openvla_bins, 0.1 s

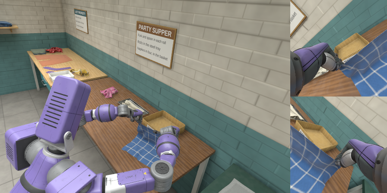R 180 279 1185, 10 75 65, 46 -62 64, 0, tips 14 42 124, 20 51 126, 5 50 125, -12 47 122. L -41 189 1320, 10 75 66, -69 53 -50, 0, tips 12 -46 123, 24 -47 125, 3 -51 127, -13 -46 122. Base. Camera 937, 7 -88 -46

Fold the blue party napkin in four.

123 134 123 132 130 126 0 128 128 128 128 128 128 128 128 128 128 128 128 123 134 123 132 129 126 0 128 128 128 128 128 128 128 128 128 128 128 128 128 128 128
